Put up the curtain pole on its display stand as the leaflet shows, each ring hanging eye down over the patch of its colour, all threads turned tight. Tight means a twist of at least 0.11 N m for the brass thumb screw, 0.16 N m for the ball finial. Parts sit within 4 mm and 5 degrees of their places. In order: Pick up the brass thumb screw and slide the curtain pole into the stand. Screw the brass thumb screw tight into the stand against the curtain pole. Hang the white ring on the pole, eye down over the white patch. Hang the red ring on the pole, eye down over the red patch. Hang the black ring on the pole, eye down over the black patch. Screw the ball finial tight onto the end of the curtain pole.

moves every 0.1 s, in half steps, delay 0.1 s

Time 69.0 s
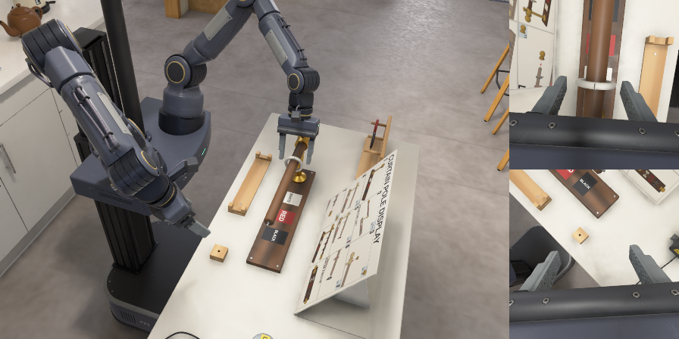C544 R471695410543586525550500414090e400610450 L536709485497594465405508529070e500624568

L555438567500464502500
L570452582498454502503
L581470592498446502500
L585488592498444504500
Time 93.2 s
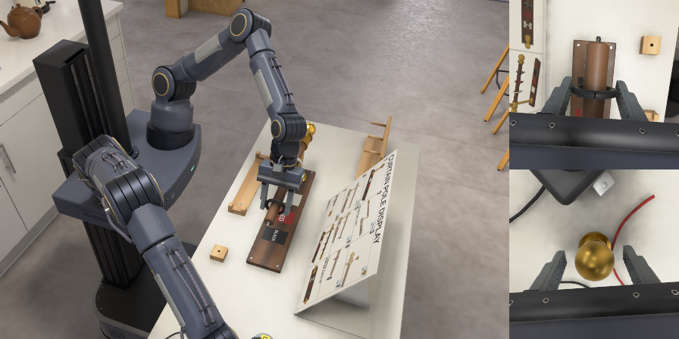C544 R486752334500600500558500418074e445654388 L519720442489594468406501535055e500634529

R498500502 L507498524
R498498502500500500492 L499500510500500500500
R498498502500500500492
R498498502500500500492
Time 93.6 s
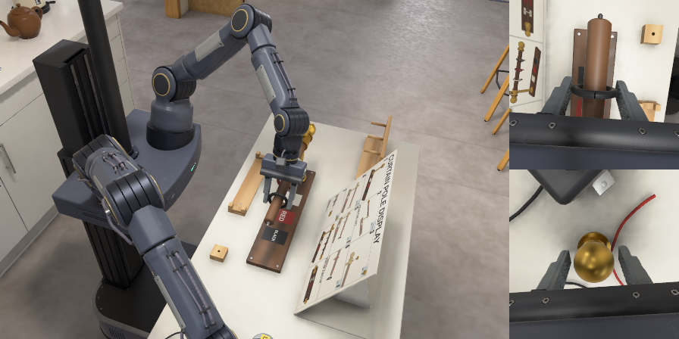C544 R486752333500600500558500418058e445654388 L520720445489594468406501535055e500633531

R500496504498500500492
R500496504498500500492
R498496502500500500492
R498498502
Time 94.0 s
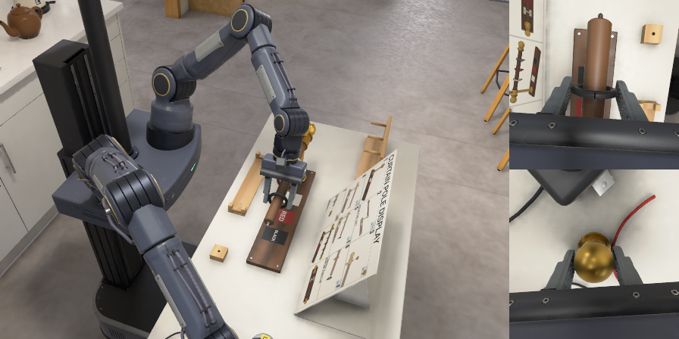C544 R486752333500600500558500418047e445654388 L520720445489594468406501535055e500633531

hold
R500498504500500500492
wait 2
L498500502
L498502500
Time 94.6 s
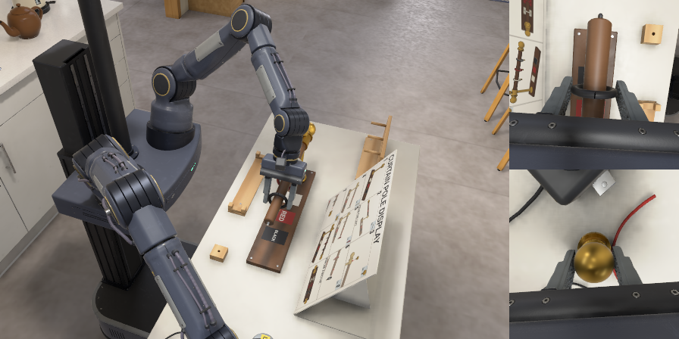C544 R486752334500600500558500418046e445654388 L520720445489594468406501535055e500633531

L498502500
L498502502500500498515
hold
hold
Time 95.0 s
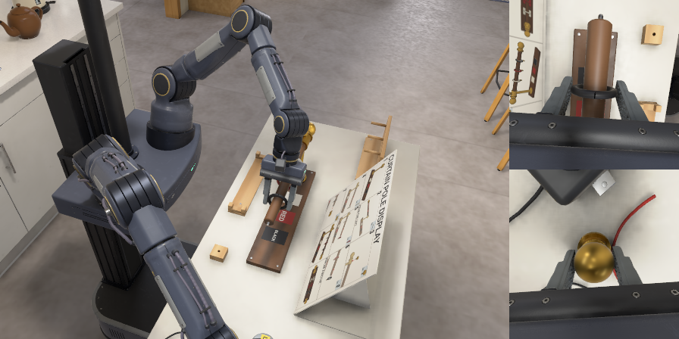C544 R486752334500600500558500418046e445654388 L520721444490594468406502535059e500633530

L500498502
hold
hold
hold
R498494502500500500490 L502498508
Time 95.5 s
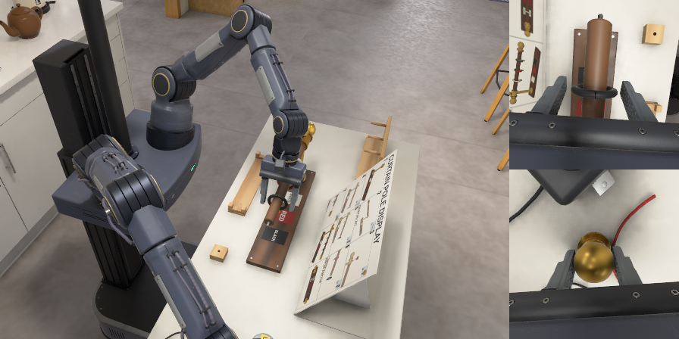C544 R486752334500600500558500418046e445654388 L520721444490594468406502535070e500633530

R498488502 L503498514
R500476502 L505496524500500502500
R500464504 L508496530
R500448508502498498500 L510496535500498502500
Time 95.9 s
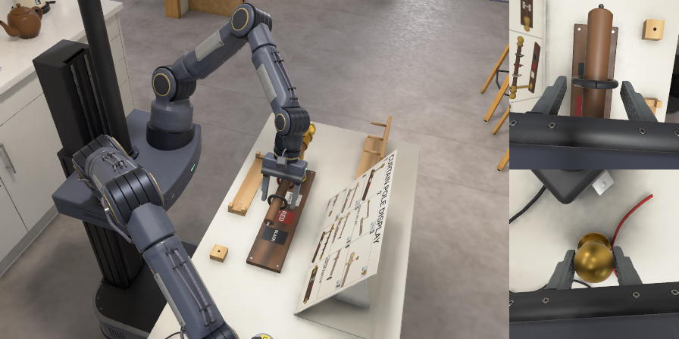C544 R486748334500600500558500418046e445652389 L521720448489594468406501535070e500633534

R499434516506494496500 L508496534
R498426536516488495500 L505496526498498502500
R499424558526482491500 L503496516498500502460
R500424582539474486500 L501498510500500500460
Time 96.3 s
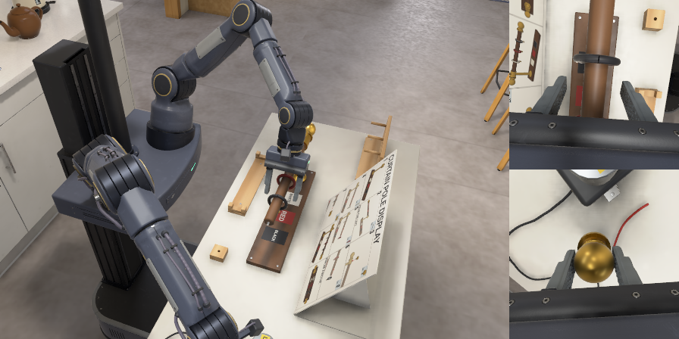C544 R486734340503599511564506424046e440644391 L523720453488594467406500534070e501632538

R499426600549468478500 L500498504500500500460
R498432614555464473500
R500438620558464467500 L500498502500500500460
R502442624558464459500 L500500504500500500460
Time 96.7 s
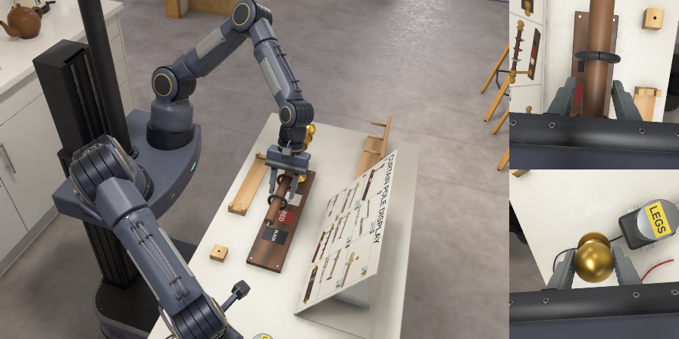C544 R487719363514586549583516447046e431640390 L523720454488594467406500534032e501632538

R502448626559468451500e465498488 L498500504500500500468
R502456628557472445500
R502466626553474439500
R500474626551478433500
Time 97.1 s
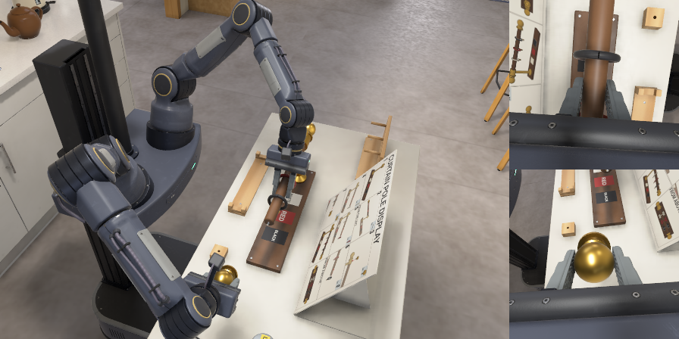C544 R488711389527551581595496471046e422640388 L523720454488594467406500534027e501632538

R500482620548484430500 L500498502
R505490608539490434500
R512496589533494442500
R523504563524498455500
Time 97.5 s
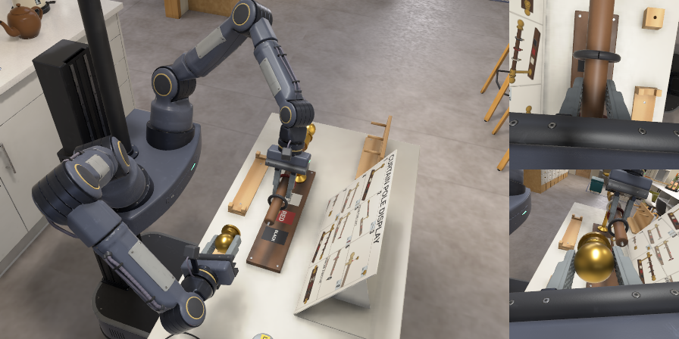C544 R490708413534507594586457472046e418648382 L523720454488594467406500533027e501632538

R534510542518500467500
R545512520509500482500
R550514503502500494500
R546512496
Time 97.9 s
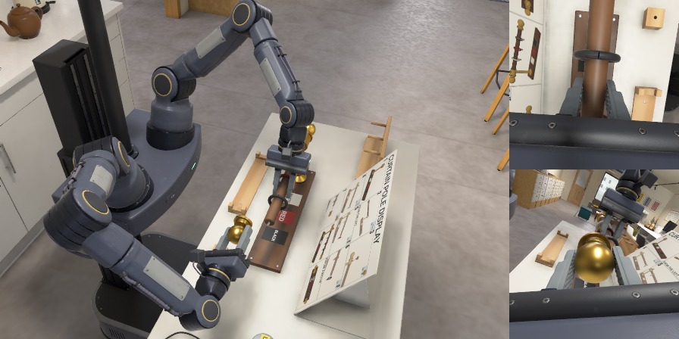C544 R498711416534498594581449470046e424658377 L523720454488594467406500533027e501632538

R538510496
R526506497
R514502499
R504500502
